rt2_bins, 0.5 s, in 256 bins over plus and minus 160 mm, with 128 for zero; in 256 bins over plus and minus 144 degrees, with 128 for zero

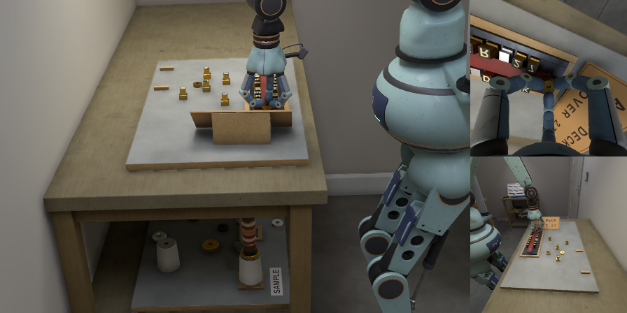R 372 99 53, 1 0 -100, 16 99 0, 18, tips 0 -17 132, 15 8 133, -15 9 132. Base. Camera 390 1538 722, 4 -87 -49, -100 -2 -4

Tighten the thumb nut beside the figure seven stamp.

0 128 128 128 129 128 71 250 128 128 128 128 128 127 128 128 128 128 128 128
